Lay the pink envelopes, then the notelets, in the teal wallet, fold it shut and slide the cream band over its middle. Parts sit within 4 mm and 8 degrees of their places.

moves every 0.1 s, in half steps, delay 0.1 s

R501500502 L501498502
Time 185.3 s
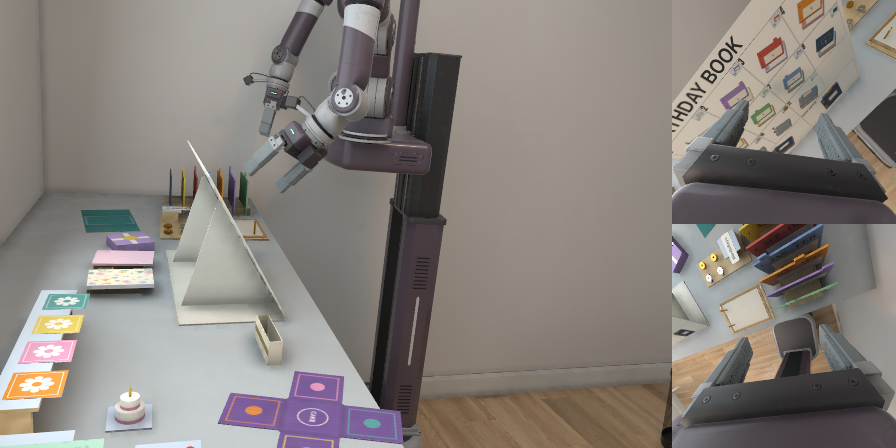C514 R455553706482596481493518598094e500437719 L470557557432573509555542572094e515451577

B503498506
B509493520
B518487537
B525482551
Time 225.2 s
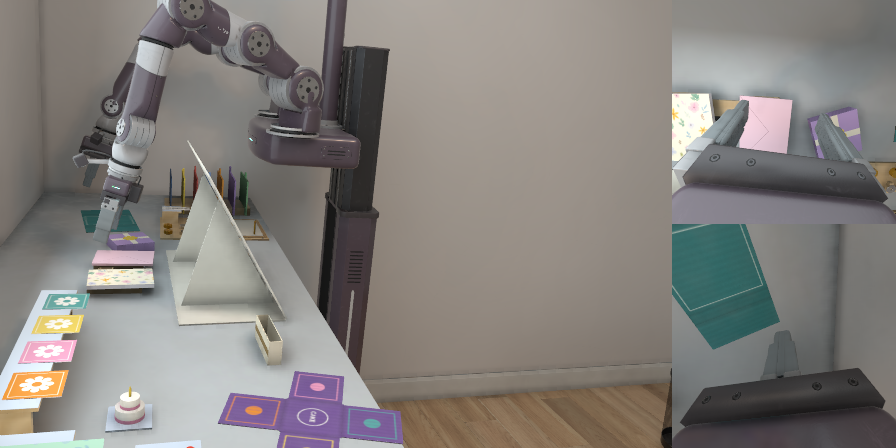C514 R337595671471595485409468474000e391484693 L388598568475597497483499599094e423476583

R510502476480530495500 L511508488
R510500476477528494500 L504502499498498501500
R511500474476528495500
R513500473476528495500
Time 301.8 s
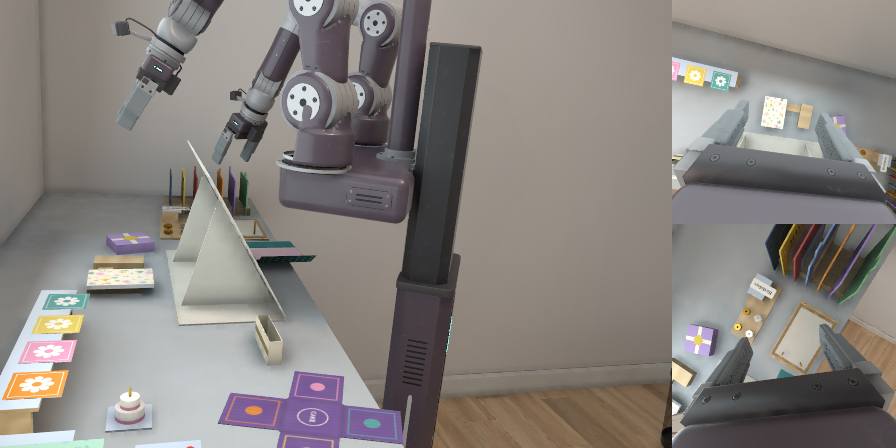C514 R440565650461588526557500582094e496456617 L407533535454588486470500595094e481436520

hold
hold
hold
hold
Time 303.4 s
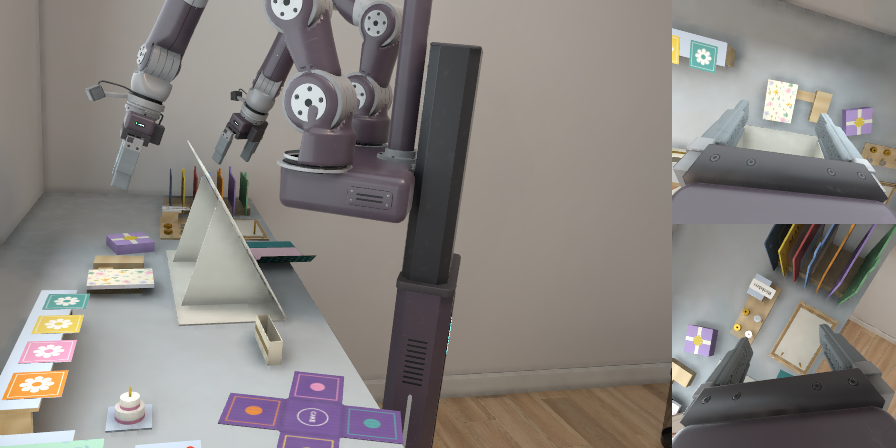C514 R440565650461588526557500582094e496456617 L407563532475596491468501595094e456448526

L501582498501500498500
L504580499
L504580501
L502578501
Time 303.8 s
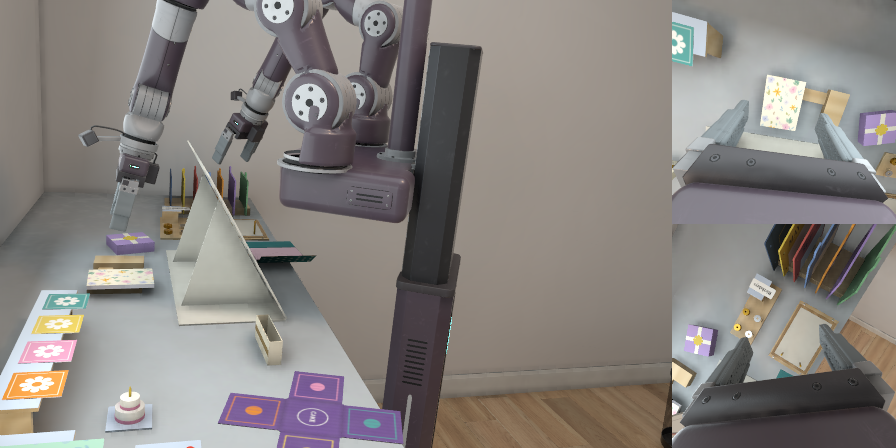C514 R440565650461588526557500582094e496456617 L407582532478597492468501595094e445462528

L500572500502500499500
L500560500
L502538499
L502516499
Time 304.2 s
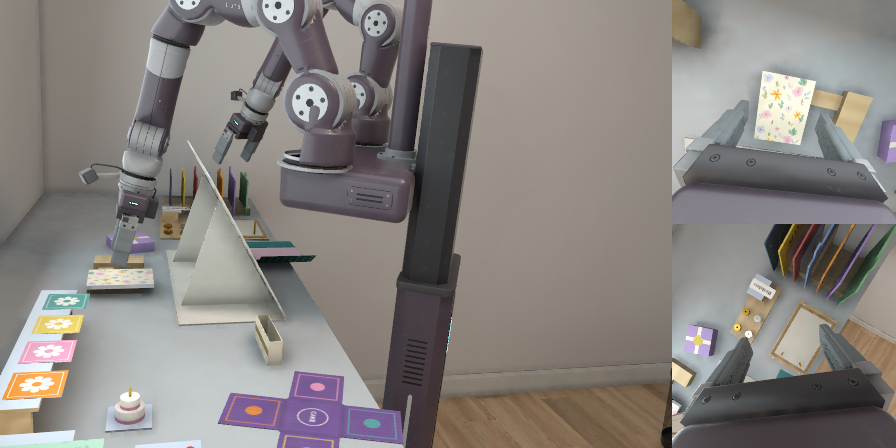C514 R440565650461588526557500582094e496456617 L407598532479598493468500595094e442476529

hold
L502500499
hold
hold
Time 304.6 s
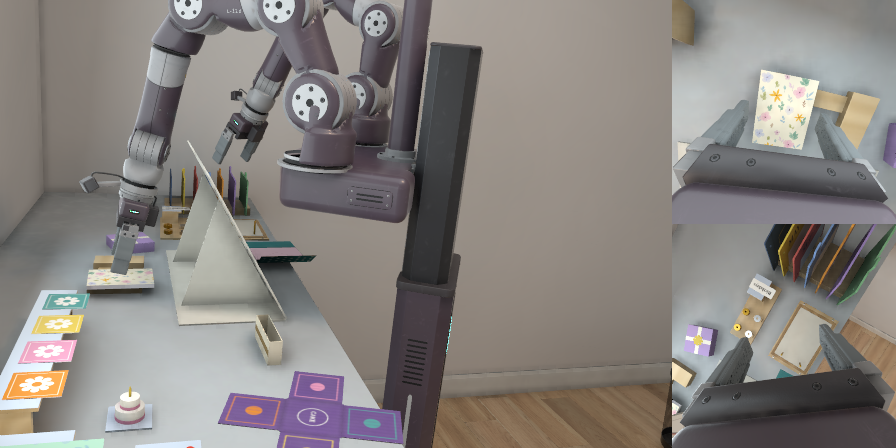C514 R440565650461588526557500582094e496456617 L407600532479597493468500595094e442479528

hold
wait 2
L502502499
L500508500
L501518502
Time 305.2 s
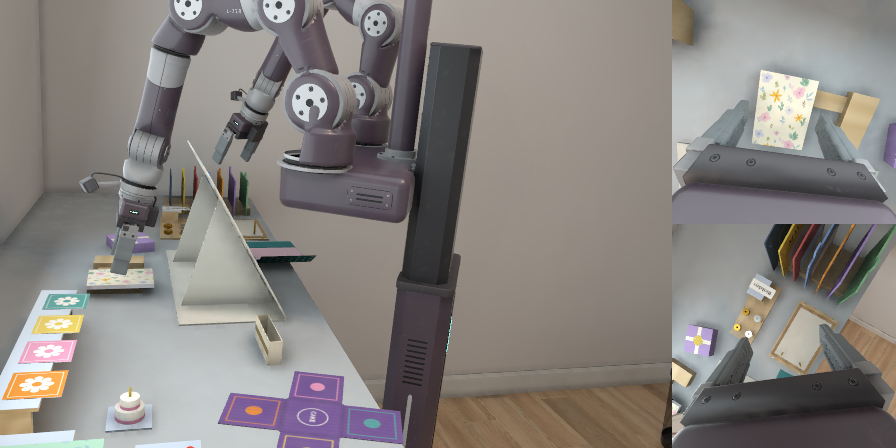C514 R440565650461588526557500582094e496456617 L407600532479597493468500595094e442479528

L502526501
L500526500
L502522499
L502512499
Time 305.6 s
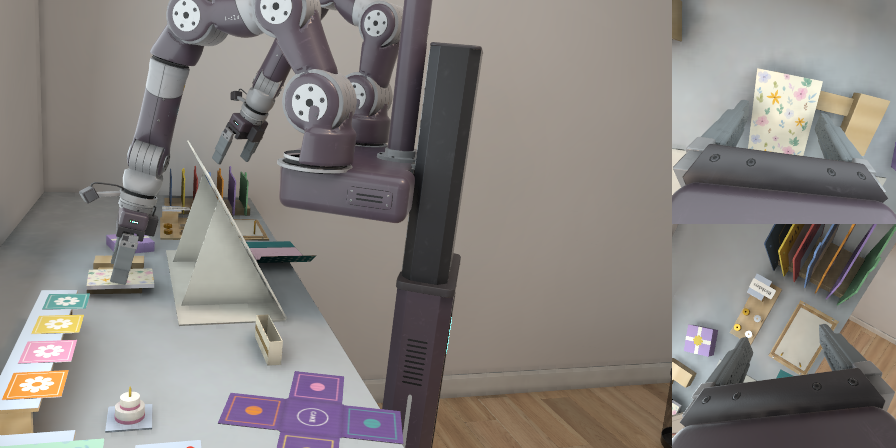C514 R440565650461588526557500582094e496456617 L407606532479597493468500595094e442484529

L500504500
L502502499
hold
hold
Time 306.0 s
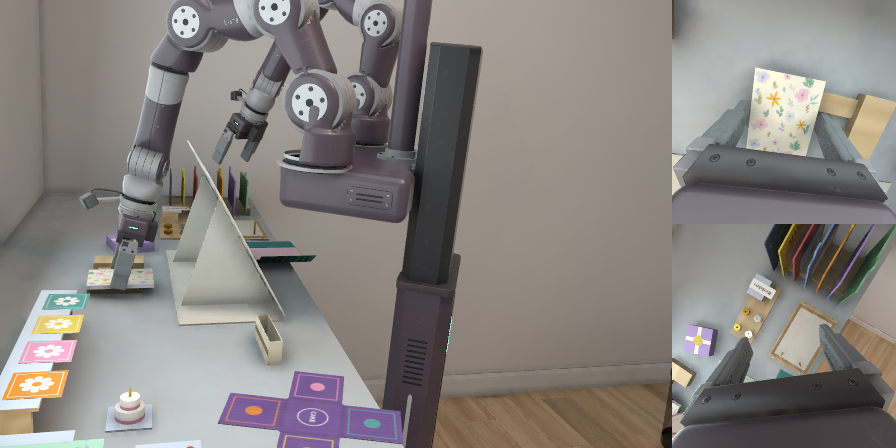C514 R440565650461588526557500582094e496456617 L407608532479597493468500595094e442486529

L502498499500502500496
hold
L502498499500500500496
hold
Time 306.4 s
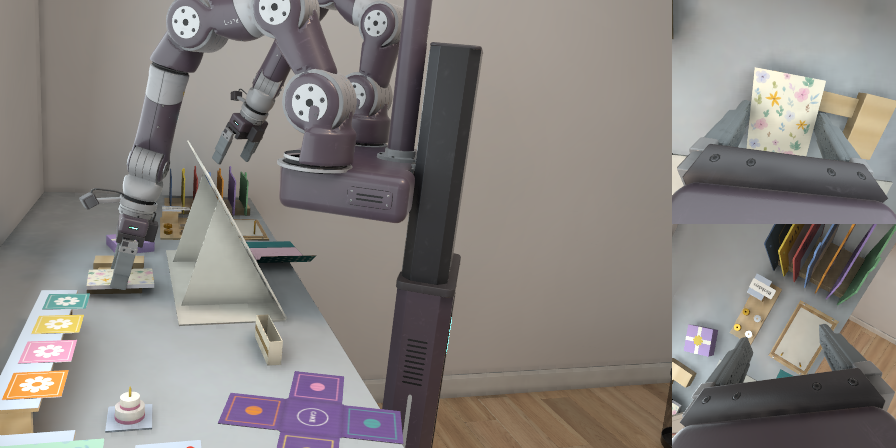C514 R440565650461588526557500582094e496456617 L407608532479598493469500595090e442486529

L502498499501500502496
hold
L501498498500500500496
hold
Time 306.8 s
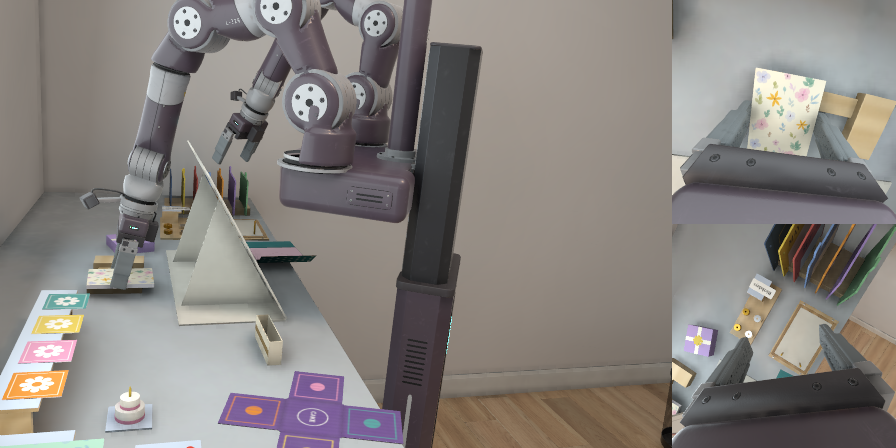C514 R440565650461588526557500582094e496456617 L407608532478597493469500595087e442486529

L502500499500500500505
hold
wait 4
L501498502
hold
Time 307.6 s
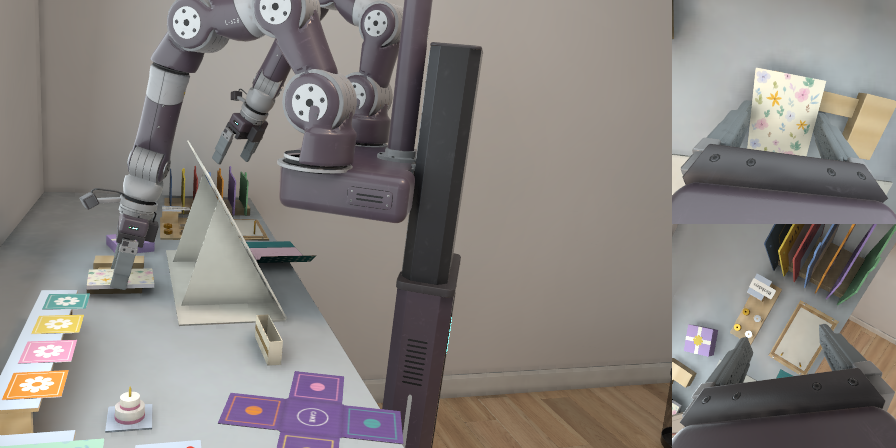C514 R440565650461588526557500582094e496456617 L407608532479597493469500595087e442486529

hold
hold
L501496498
L501490498
L502476499
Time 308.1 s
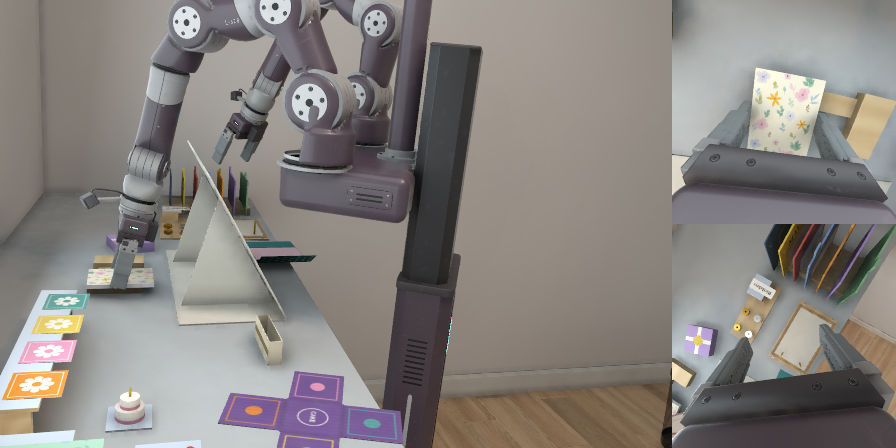C514 R440565650461588526557500582094e496456617 L407608532478597493469500595087e442486529

L502460499
L502440499
L502424499498500501500
L502410499499500502500
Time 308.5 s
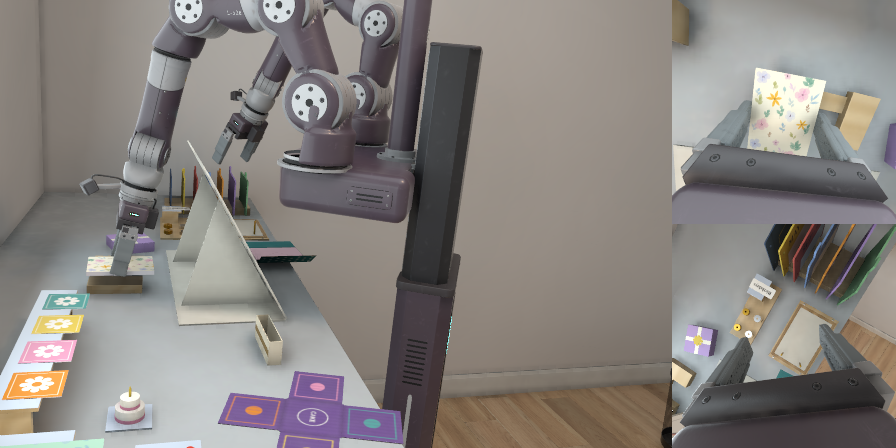C514 R440565650461588526557500582094e496456617 L407599533478597493469500595087e443478529

L502402499
L502400499
L503400497499500502500
L503400497497500505500
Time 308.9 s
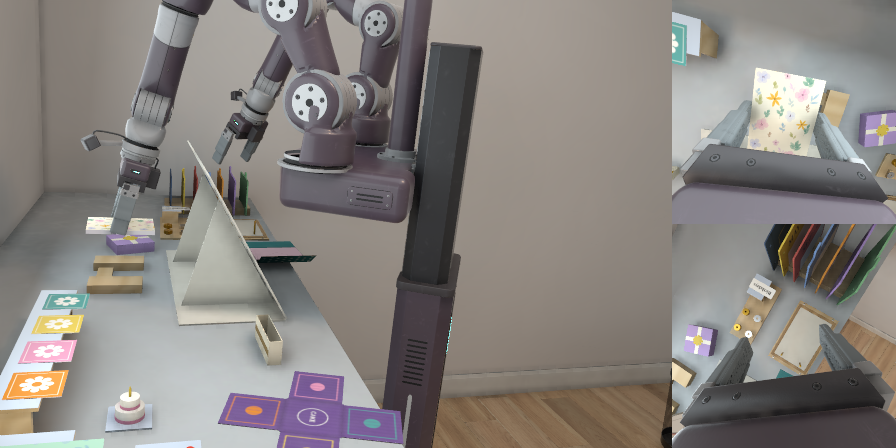C514 R440565650461588526557500582094e496456617 L407579533476597493469500595087e447459528

L504400499496500507500
L506400500496498509500
L509398502496498514500
L509398502494500516500
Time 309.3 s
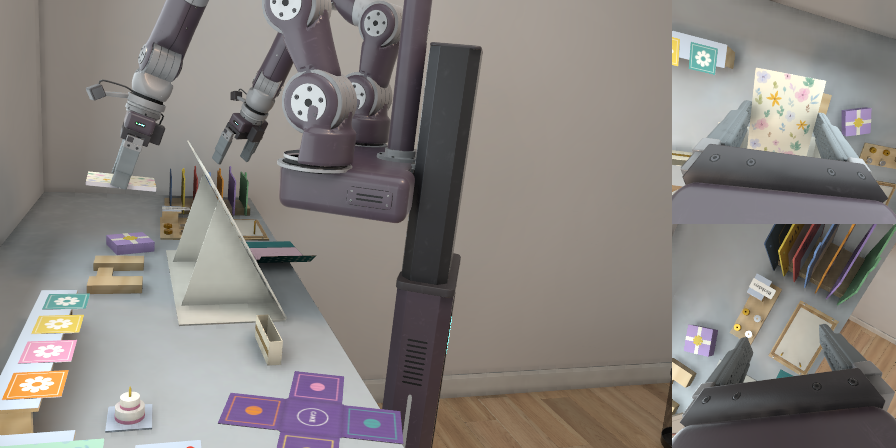C514 R440565650461588526557500582094e496456617 L407557532471595491468500595087e460445525

L506398500492500517500
L506408500494500516500
L506424500496500514500
L504448501
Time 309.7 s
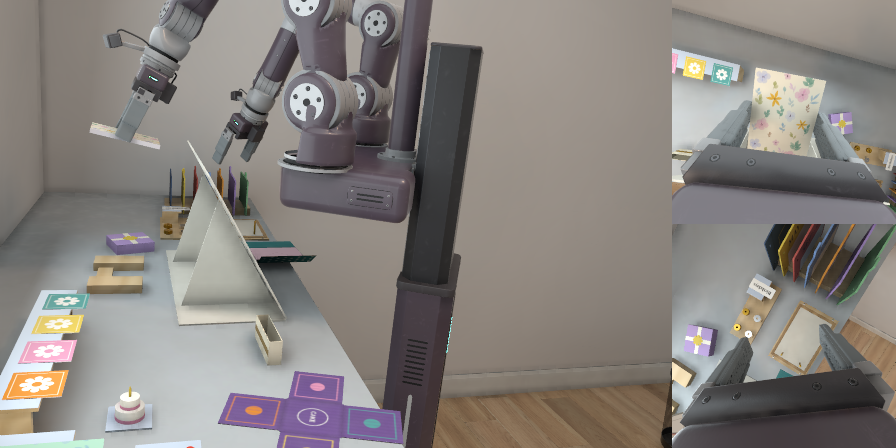C514 R440565650461588526557500582094e495456617 L409536533459590487469500595087e478437520

L502474499499500502500
L500488500499500502500
hold
hold
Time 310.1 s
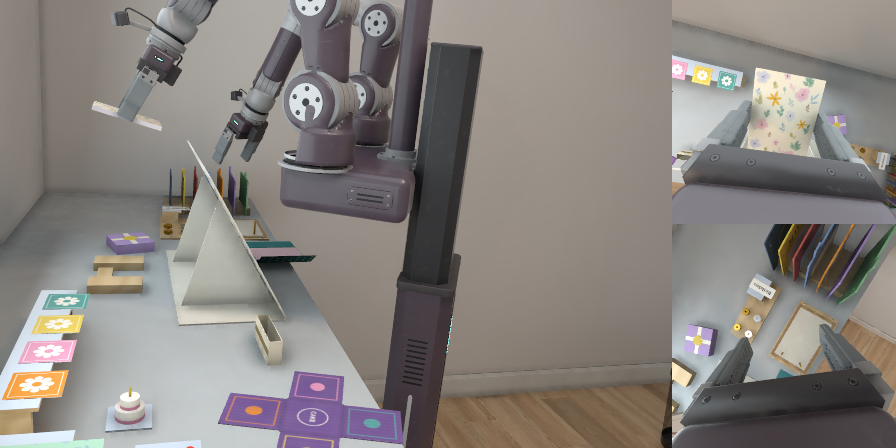C514 R440565650461588526557500582094e496456617 L409529533456588485469500595087e484435518

hold
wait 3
B498498500
B492494500
B484488500
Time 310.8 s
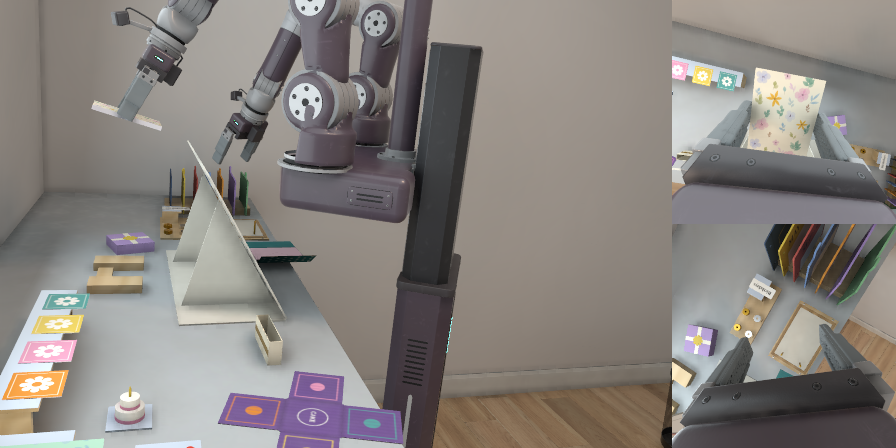C514 R440565650461588526557500582094e496456617 L409529533456588485469500595087e484435519

B475481500
B467475501
B461470501
B456466500
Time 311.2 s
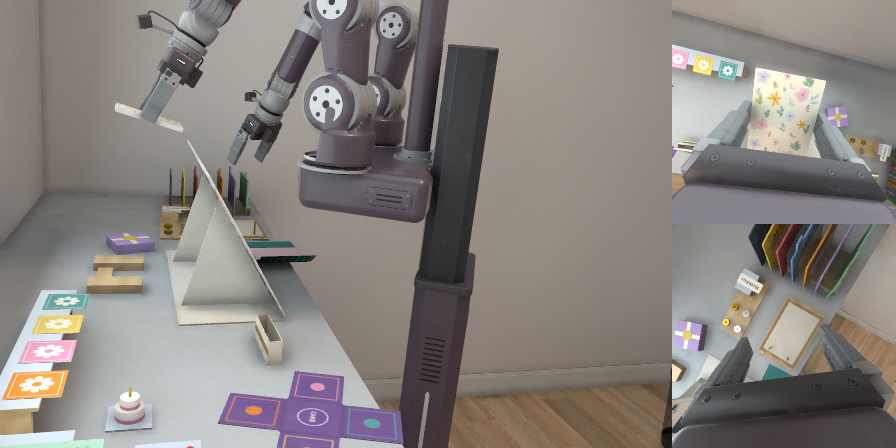C514 R451565655462588526557500582094e508456622 L420529538456588485469500595087e496435523

B451463500
L498500501 B448461501
B447460501
B447460500
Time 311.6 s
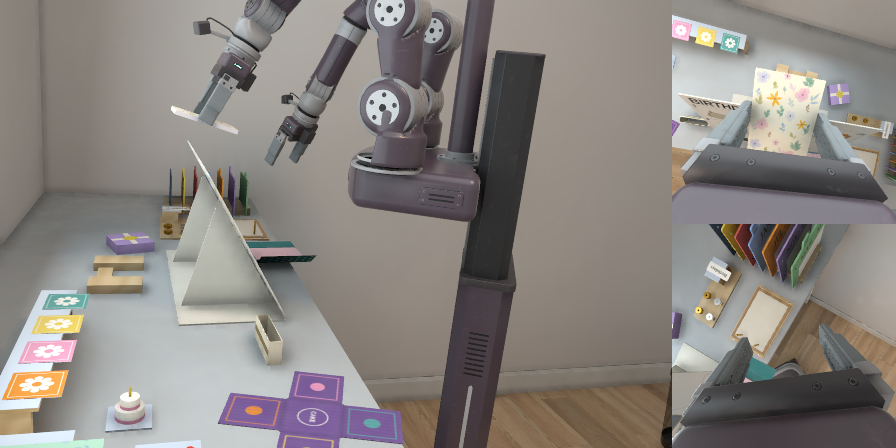C514 R475565665461588526557500582094e531456632 L444529548456588485468500595087e520435534

B448460500
B451462501
B455466501
B460470500
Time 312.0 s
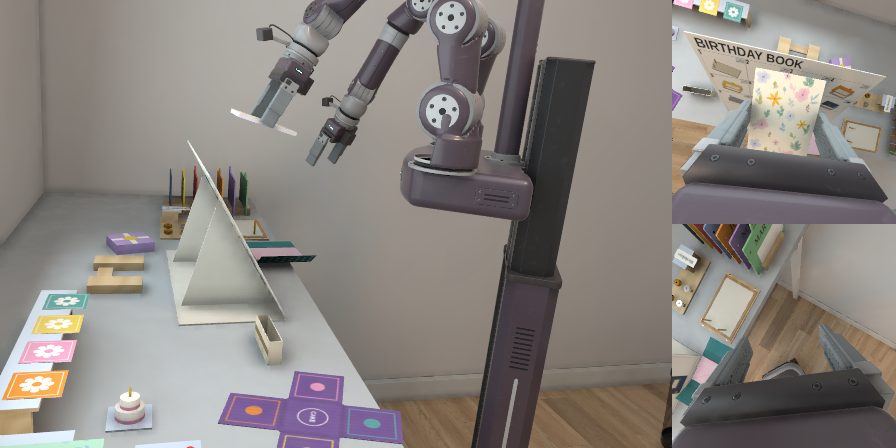C514 R502564677461588526556501583094e557456644 L471529559455588485468500595087e545435545

B467475500
B474480500
B483487500
B492494500
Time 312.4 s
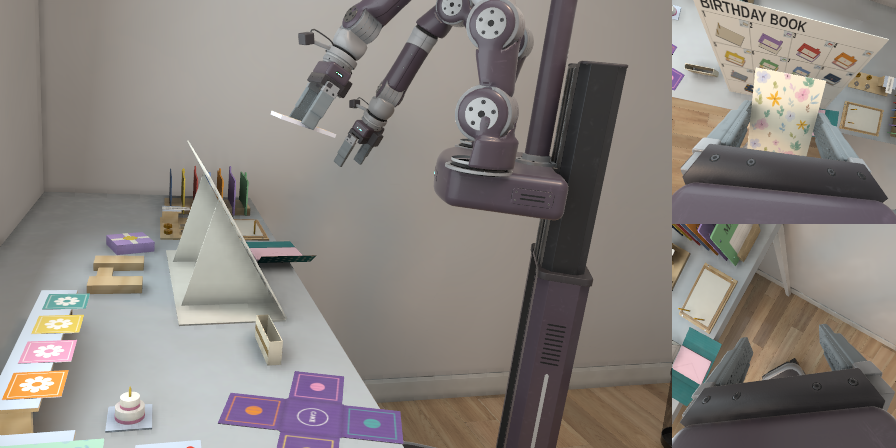C514 R518564683461588526556501583094e574456651 L487529566455588485468500595087e563435552

hold
hold
hold
hold
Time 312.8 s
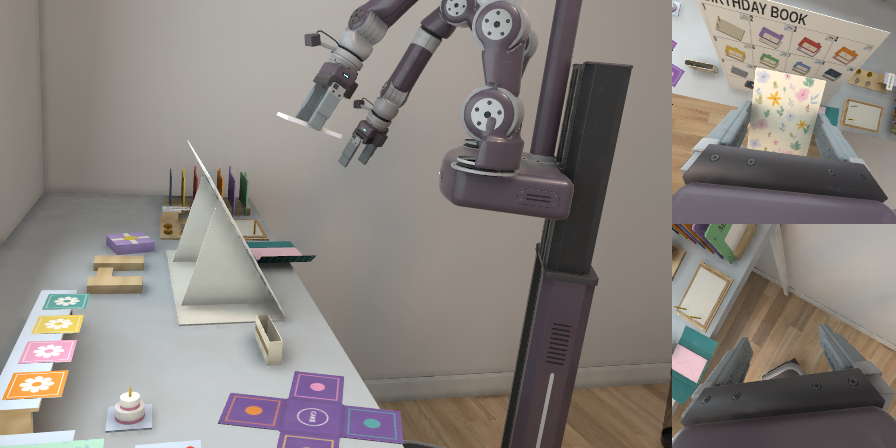C514 R521565685461588526556500583094e577456652 L490529567456588485468500595087e565435553

hold
R504500501 L504498501
R502510499e500512500 L502510499e500512500
R499526498e500528500 L501528498e500530500
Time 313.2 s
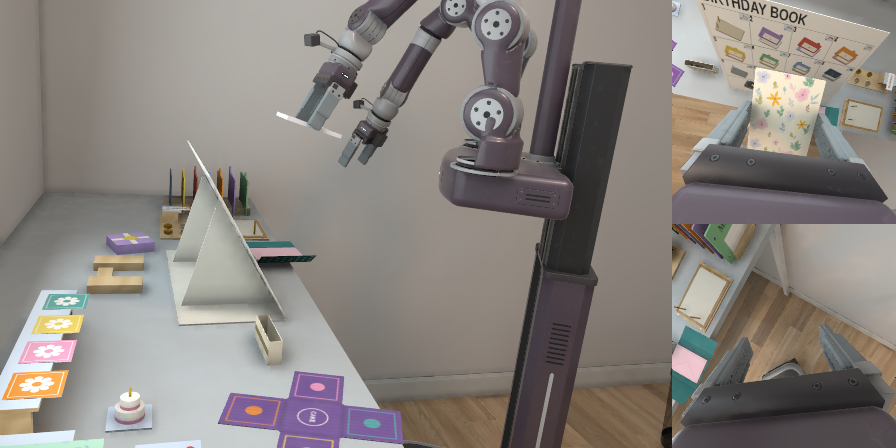C514 R521565685461588526556500583094e577456652 L490529568455588485468500595087e565435553

R499540498e500542500 L501540498e500540500
R502544499e500546500 L502544499e498542501
R502540499e500542500 L502540499e500542500
R502528499e500530500 L502528499e504536499
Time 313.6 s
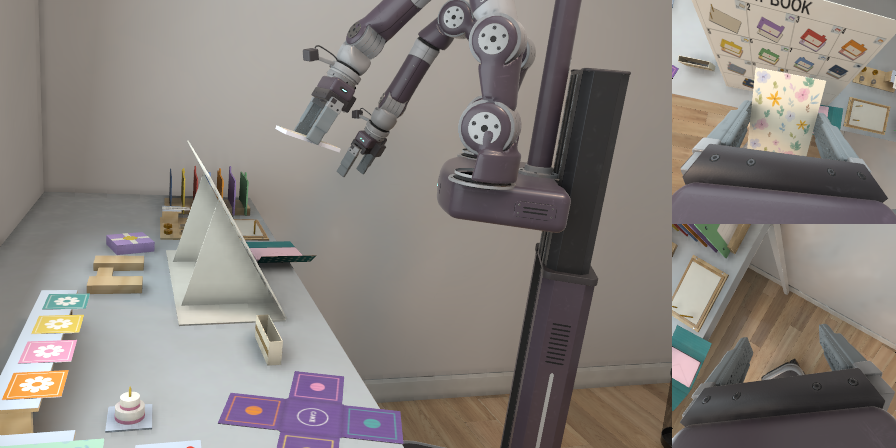C514 R521572685461588526556500583094e577464652 L490536567456588485468500595087e565443553

hold
hold
hold
hold
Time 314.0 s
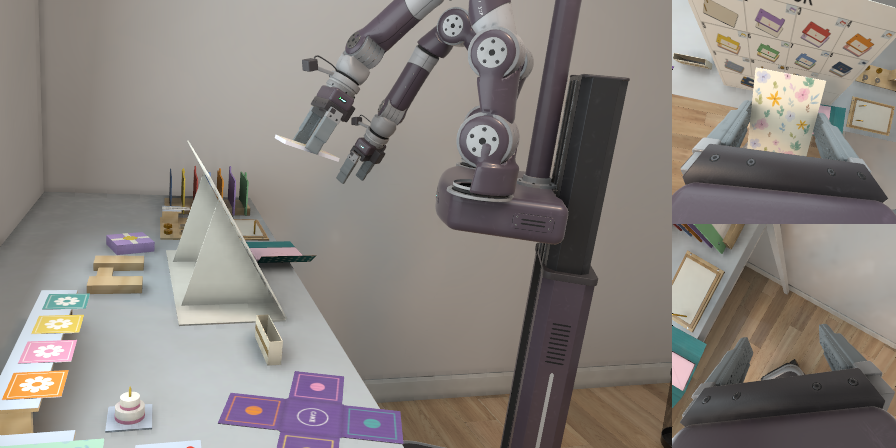C514 R521576685461588526556500583094e577468652 L490541568455588485468500595087e565447553

hold
L501504502
L498512509
L496528522501498498500
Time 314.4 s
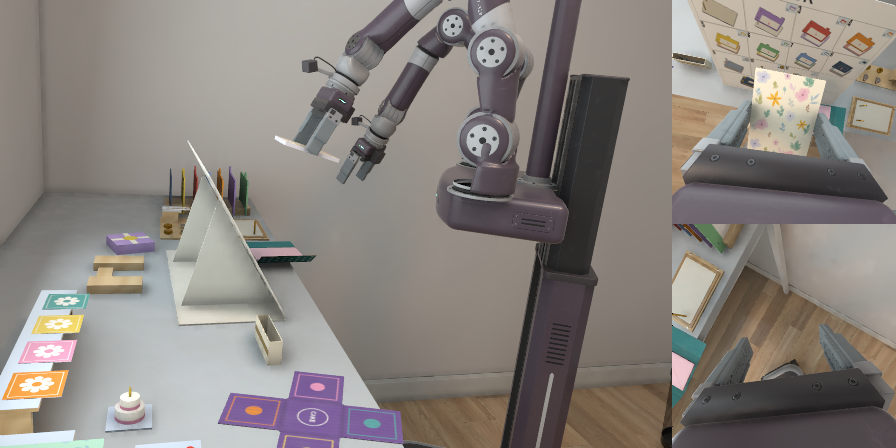C514 R521577685461588526556500583094e577468652 L490542568456588485468500595087e565447553

L492546538503496495500
L490564551504496493500
L487572558504496493500
L486574558504496493500
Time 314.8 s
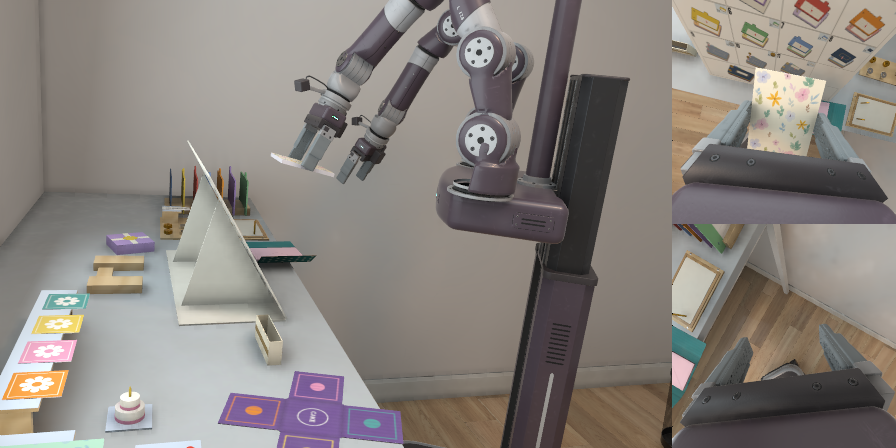C514 R521577685461588526556500583094e577468652 L488553577460590485465501594087e555451560

L486574558505496494500
L488574560505494494500
L488574560504494493500
L487574556506496492500
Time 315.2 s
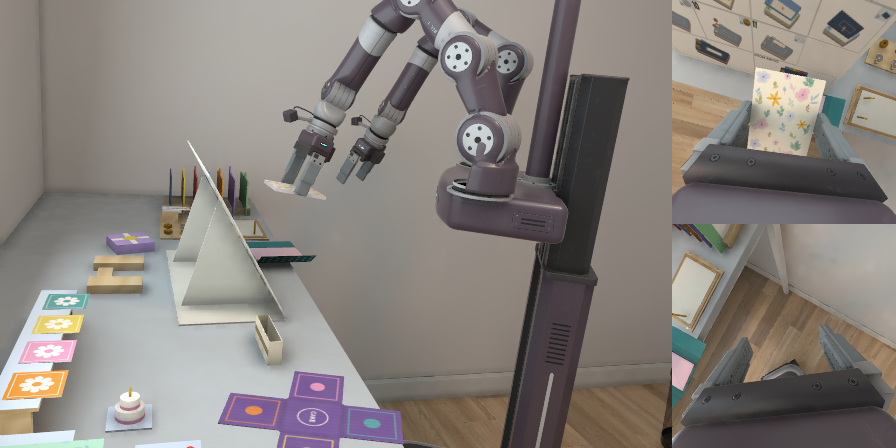C514 R521577685461588526556500583094e577468652 L485570590466593485461501592087e541461572

L487572549507498494500
L488570537505502494500
L487568527504504493500
L485566521506506492500
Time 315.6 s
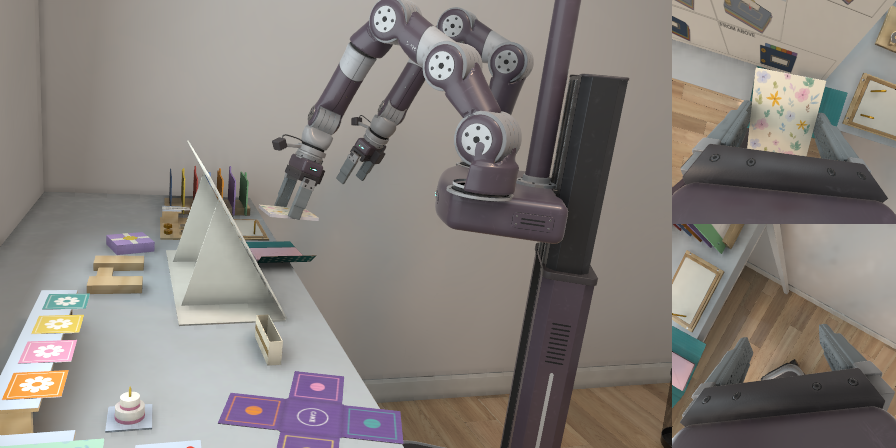C514 R521577685461588526556500583094e577468652 L482586599472595487460501592087e531473582

L484562515506506492500
L487556512504506493500
L490548509505506494500
L493530506503504497500
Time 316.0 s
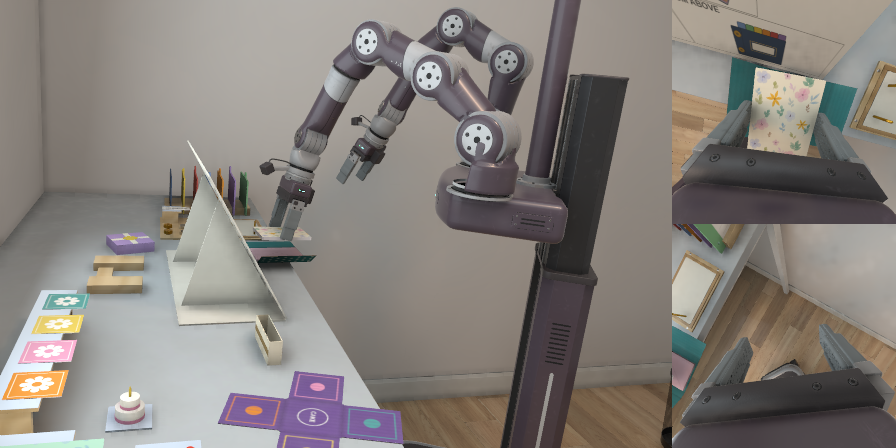C514 R521577685461588526556500583094e577468652 L479598603477597490464501593087e523485586

L497512503
L500502500
hold
hold
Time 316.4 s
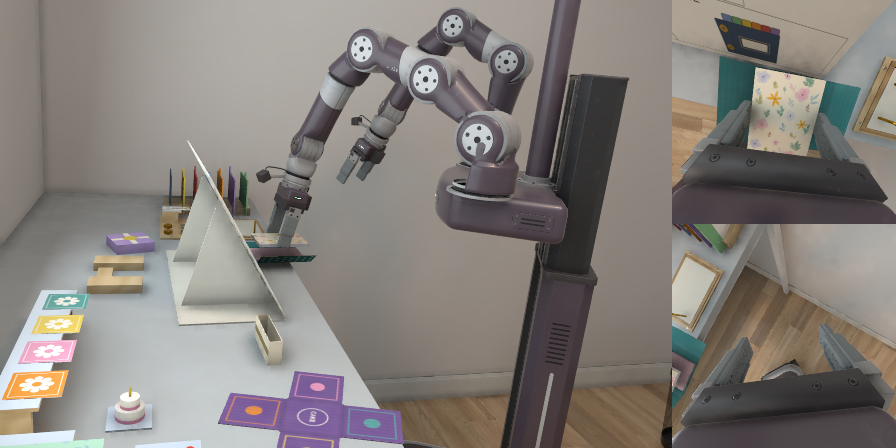C514 R521577685461588526556500583094e577468652 L478603604478597492465500594087e521488586

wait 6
L501498498
hold
hold
L500502500
L499508504500502500500
L498518509
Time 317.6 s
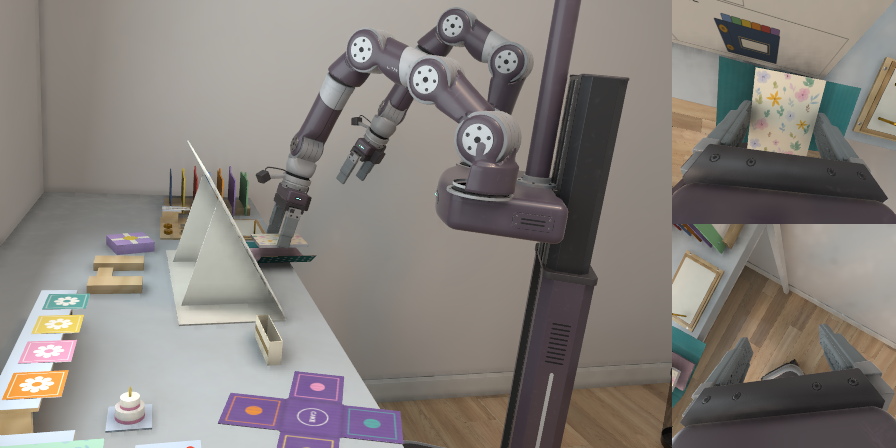C514 R521577685461588526556500583094e577468652 L477603604478597492465500594087e521489587

L497526511500502500500
L498526509
L501522504
L502512499
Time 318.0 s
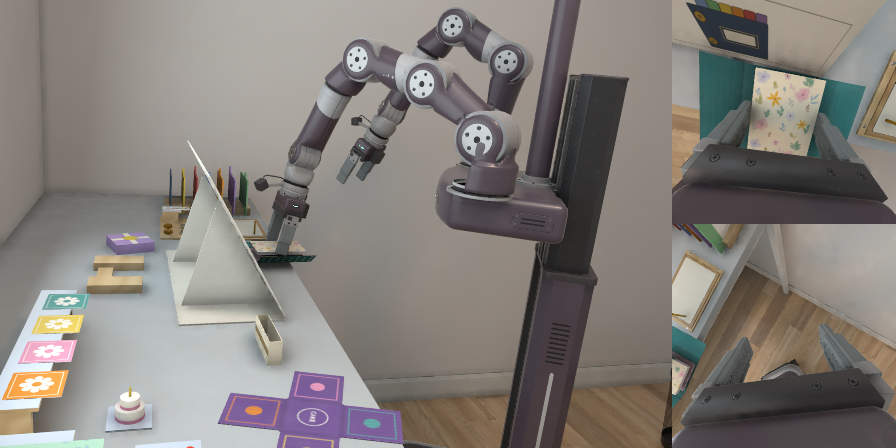C514 R521577685461588526556500583094e577468652 L477609606478597492466500594087e520494589

L501504498
hold
L502500499
hold
hold
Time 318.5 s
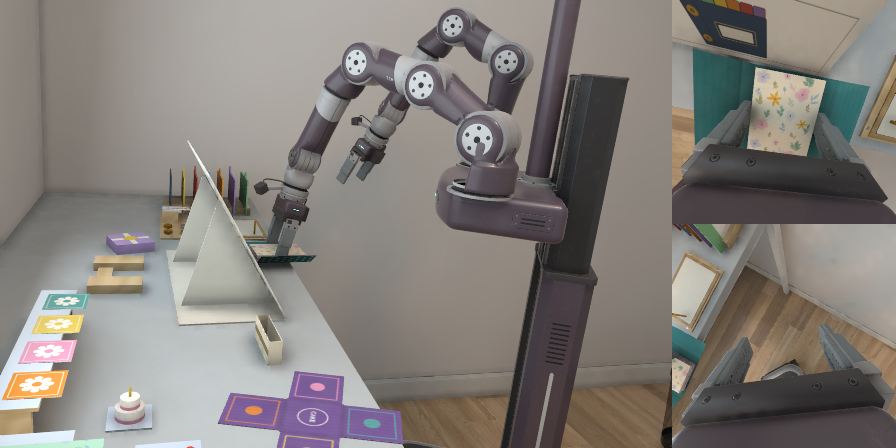C514 R521577685461588526556500583094e577468652 L477610606478597492467500594087e519495589

hold
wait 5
L501500498500500500510
hold
L502498499
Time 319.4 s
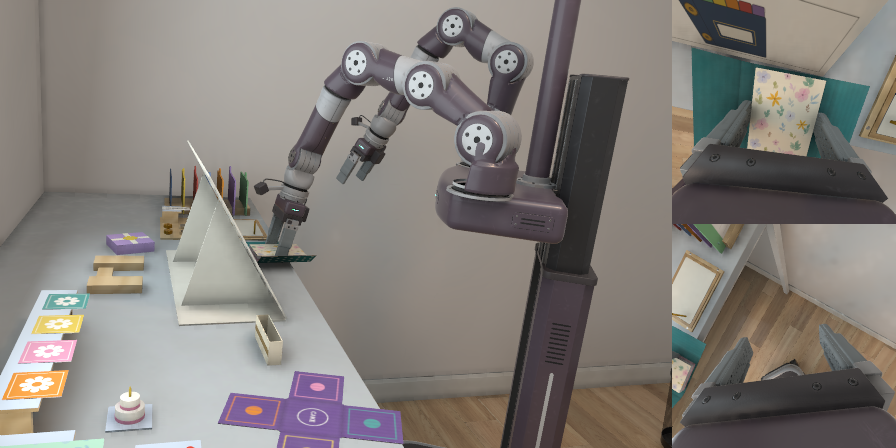C514 R521577685461588526556500583094e577468652 L477611606478597492467500594094e519495589

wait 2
L501498498
L501496498
L501494498
L502484499501500502500
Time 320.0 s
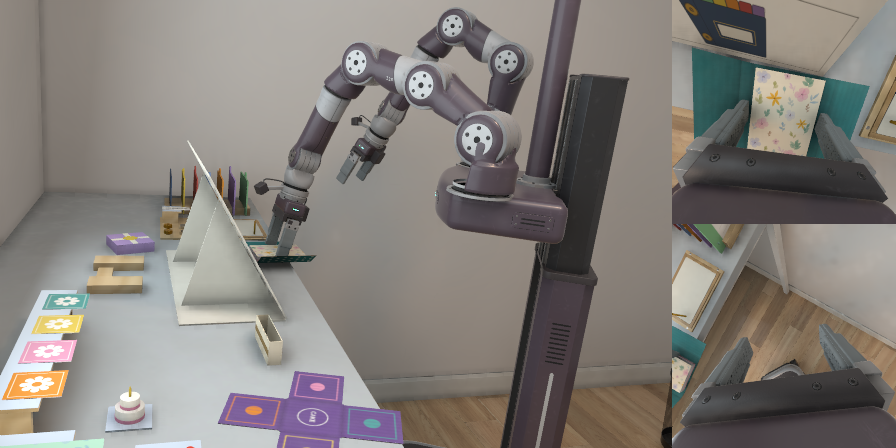C514 R521577685461588526556500583094e577468652 L477610606478597492467500594094e519495589

L504472499
L510458499499500504500
L517444501496500509500
L524432504494500514500
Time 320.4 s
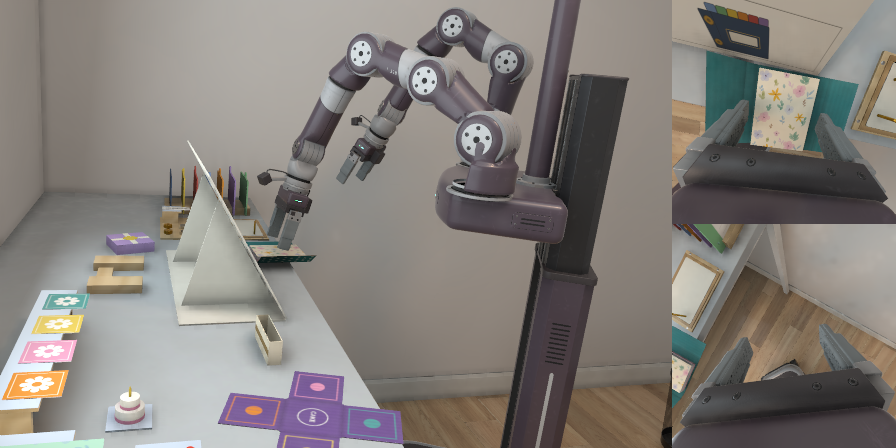C514 R521577685461588526556500583094e577468652 L478603607475597492467500594094e521491588

L531426506493500519500
L531428506493500519500
L528436504494500516500
L521450502495498512500
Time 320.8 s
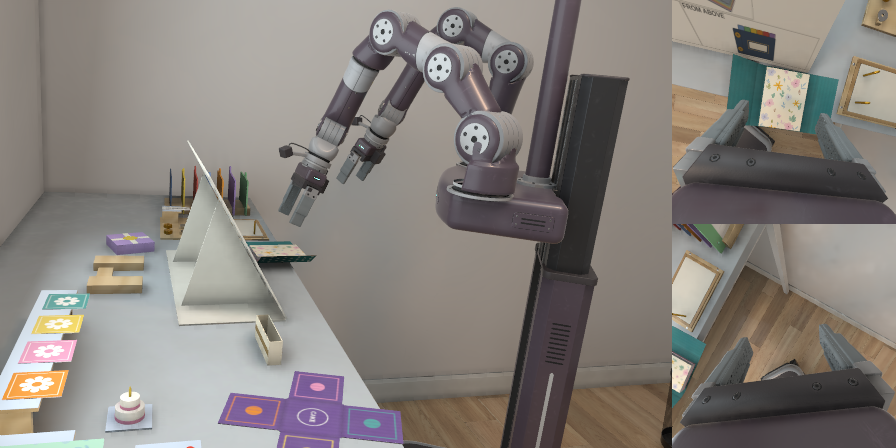C514 R521577685461588526556500583094e577468652 L484588608463592487467500594094e532479589

L513472501498498507500
L504488501499500502500
L501496498
hold
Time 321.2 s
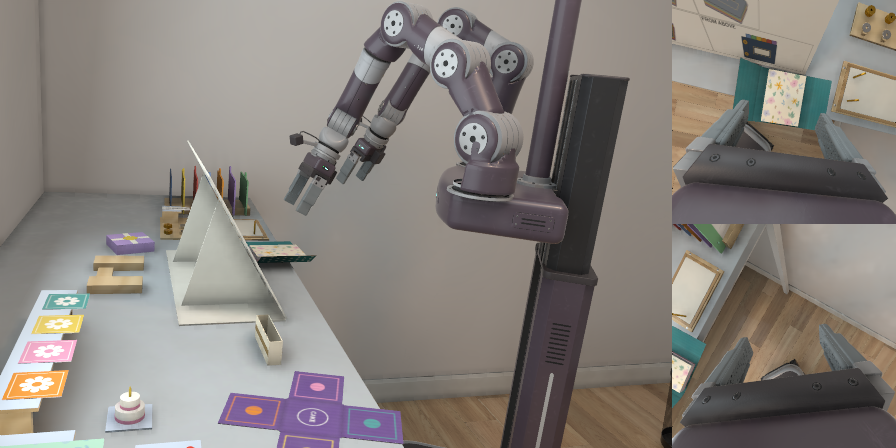C514 R521577685461588526556500583094e577468652 L486583609459590486467500594094e538474588

hold
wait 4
L502498499500502500500
L499496502498508501500
L492494509496520501500
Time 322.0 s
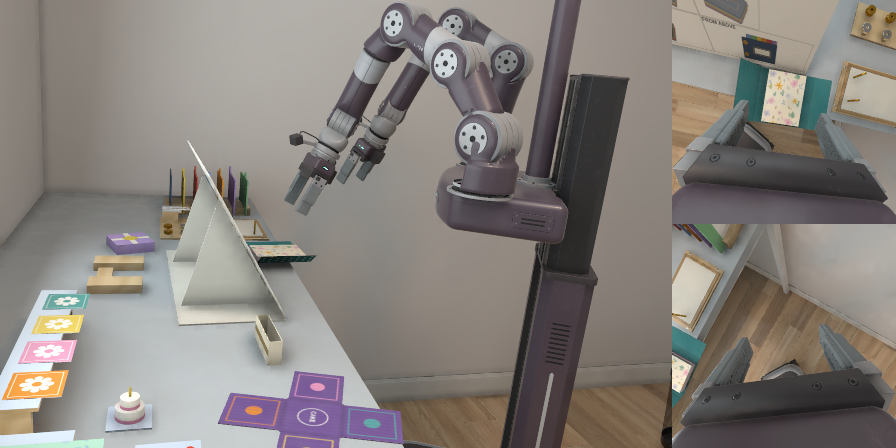C514 R521577685461588526556500583094e577468652 L486583609459590486467500594094e538474588

L486494517493536504500
L482492524489550505500
L480490533483564507500
L481488541480578510500
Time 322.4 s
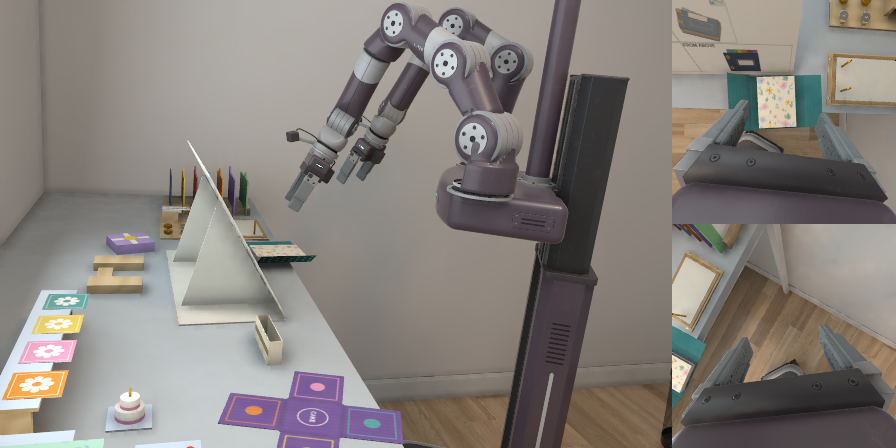C514 R521577685461588526556500583094e577468652 L483582612454588492492505600094e538474588

L485488548474592512500
L491488555468604513500
L501488560463616517500
L511490561457626518500
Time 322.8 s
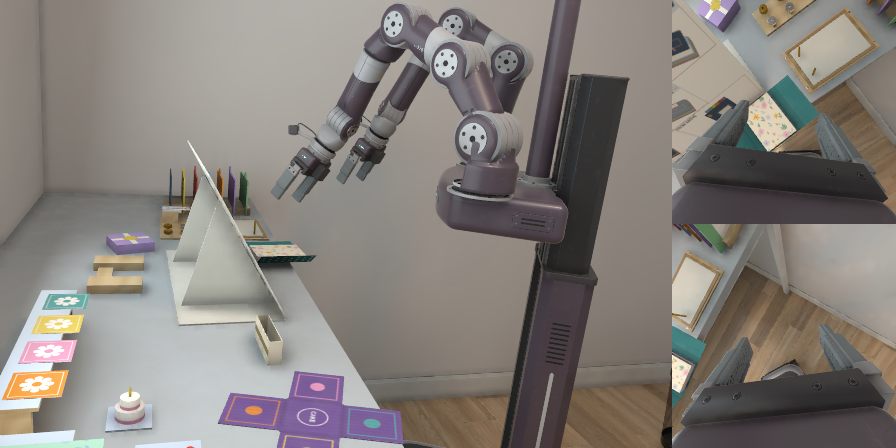C514 R521577685461588526556500583094e577468652 L479580623447585509554525580094e538474589

L521494558452632522500
L534500553449640527500
L545506541446646530500
L551512527442650531500
